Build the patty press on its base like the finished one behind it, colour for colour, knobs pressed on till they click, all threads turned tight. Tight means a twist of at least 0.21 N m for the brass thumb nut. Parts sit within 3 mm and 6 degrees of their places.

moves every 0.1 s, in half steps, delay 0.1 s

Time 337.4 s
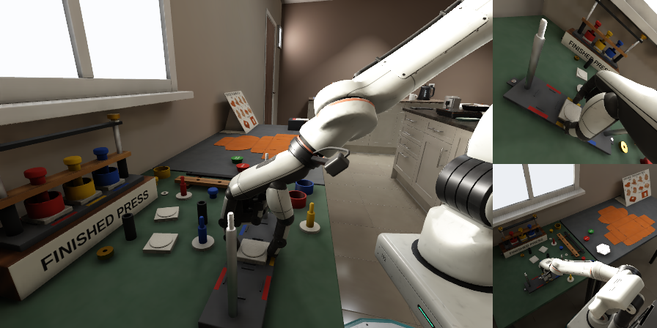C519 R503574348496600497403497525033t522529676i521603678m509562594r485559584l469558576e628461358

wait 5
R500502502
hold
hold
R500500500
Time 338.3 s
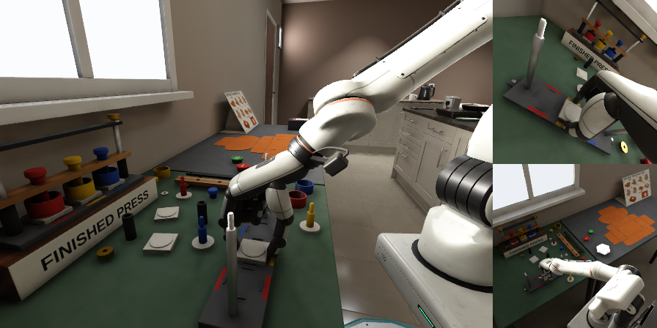C519 R503574348497600497403498525033t522529676i521603678m509562594r485559584l469558576e628461358

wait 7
R500500500500500500500t500504500i501497500
Rt500501500i500499500
Rt500499500i500501500
Rt501498500i500501500
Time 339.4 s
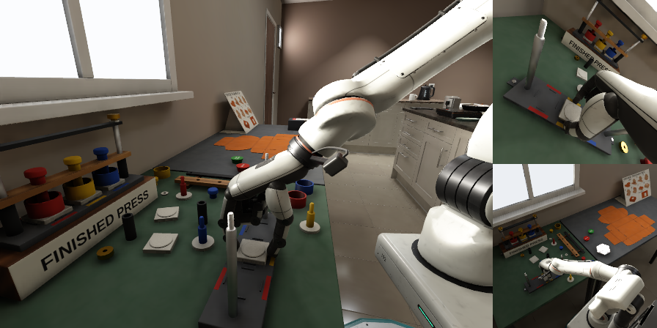C519 R503574347497600497403498525034t521528676i521605678m509562594r485559584l469558576e628461358

Rt500498500i500502500
Rt500497500i500503500
Rt500496500
Rt500496500
Rt500496500
Rt501497500
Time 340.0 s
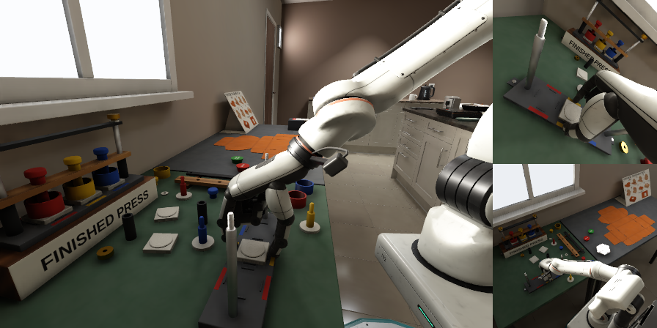C519 R503574347497600497403498525039t521525676i521608678m509562594r485559584l469558576e628461358

R500496502t500499500i500501500m500500505r500499503l500498503
R500492504m500499508r500501505l501497504
R496486502t500501500i500501500m500500508r500501505l501498504
R480480495500498500500i500501500m500500506r500501504l501499504
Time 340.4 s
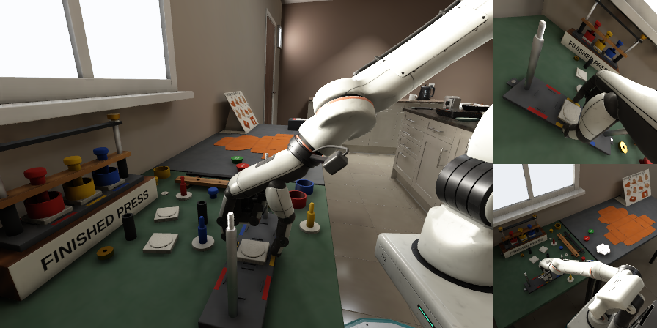C519 R503573348497600497403498525041t521523676i521609678m509561600r486559588l469556579e628461358

R457474489500496500500r500500503
R431478480500494500500m500500502l501500503
R410484473500490500500m500500501r500499502
R396490474500488500500l500500502
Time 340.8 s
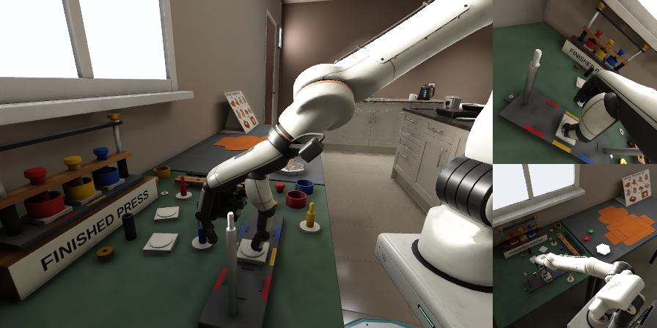C519 R491568344497600497402498521041t521523676i521609678m509562605r486560591l470555583e621460357

R391496483500488502500r500499501l500500501
R388500499500488502500r500499501
R397502518500488502500r500499501
R413502545498490504500r500499501
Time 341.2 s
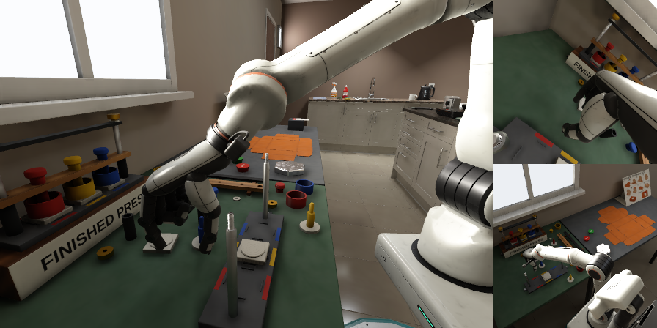C519 R467568342499600498401500511041t521523676i521609678m509562605r486558593l469555584e598462355

R436502566498492504500r500499501
R462502572498494504500
R480502565
R493504545500498504500
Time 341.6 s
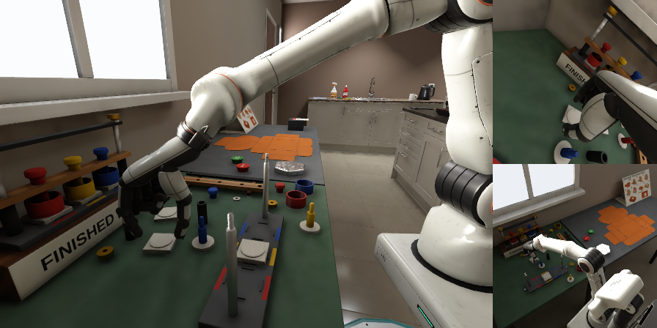C519 R455569355499600497400499505041t521523676i521609678m509562605r486557594l470555584e585466357

R499508522
R500508508
R502506504
R502504502
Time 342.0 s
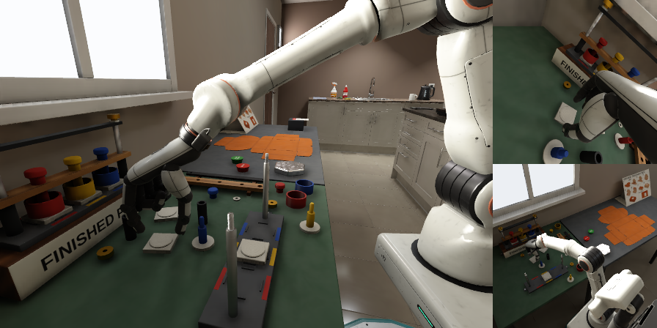C519 R454571359498600497400498504041t521523676i521609678m509562605r486557594l470555584e583467359

hold
hold
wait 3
R504498500
R504496500
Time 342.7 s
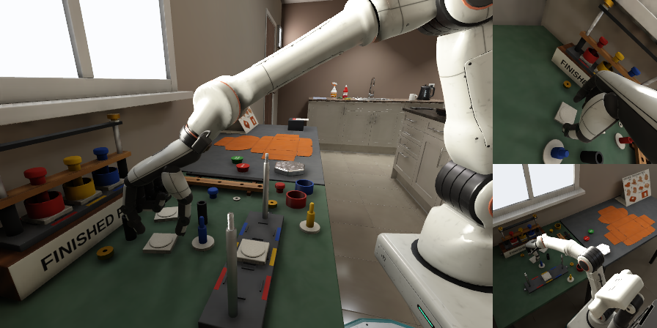C519 R454572359498600497400498504041t521523676i521609678m509562605r486557594l470555584e583467359

hold
hold
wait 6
R502504500
R502510500
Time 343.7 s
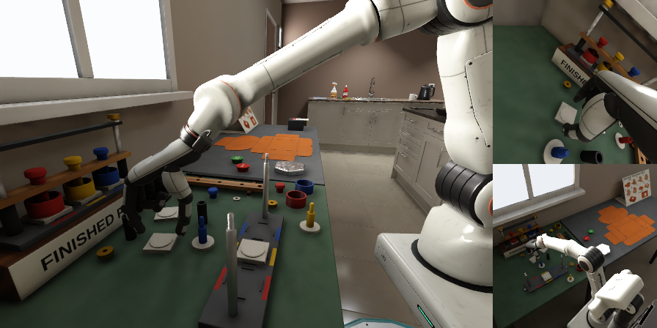C519 R454571359498600497400498504041t521523676i521609678m509562605r486557594l470555584e583467359

R502520500
R502524500
R502522500
R502512500
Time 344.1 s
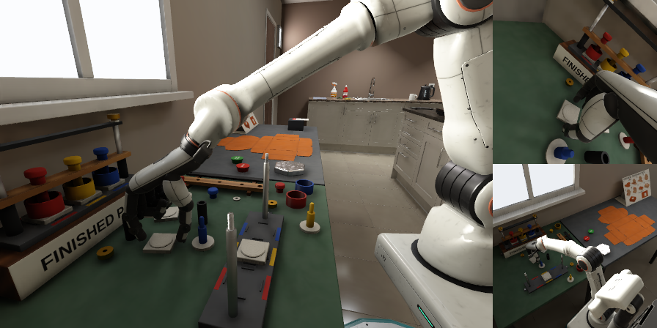C519 R454576359498600497400498504041t521523676i521609678m509562605r486557594l470555584e582468359

R502504500
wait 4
R502500502
hold
Rt500505500i500495500
hold
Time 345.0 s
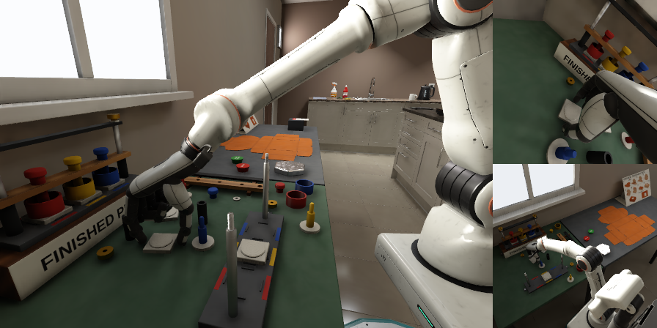C519 R454577359498600497400498504041t521523676i521609678m509562605r486557594l470555584e581468359

Rt500505500
R502500500t500505500i500496500
Rt500505500i500496500
Ri500496500
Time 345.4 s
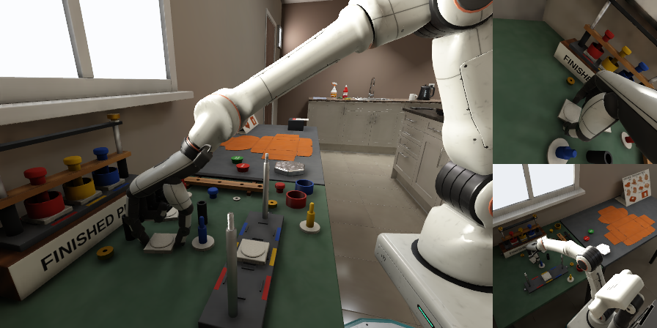C519 R454577359498600497400499504035t521527677i522604678m509562605r486557594l470555584e581468359

Rt500502500i500499500
Rt500505499i500496499m500500497r500500497l501501497
Rm500500495r500500496l501501496
Rt500506499i500495499r500500496
Rm500500495r500500496l501501496
Rm500500496r500500496
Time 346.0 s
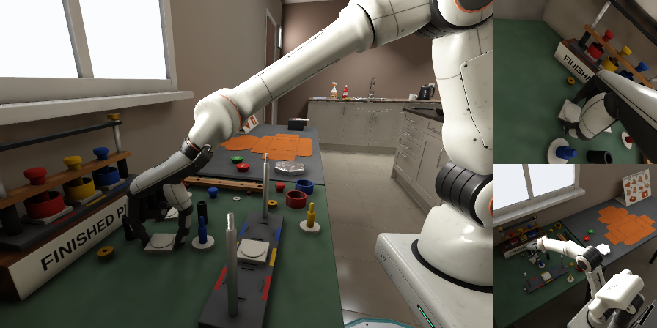C519 R454577359498600497400499504033t521528676i521603678m509562601r486557590l470556581e581468359

Rm500500496r500501496l500501497
R502498500m500501497r500501497l500501498
R502498502
R500496502m500501498r499502498l500500499
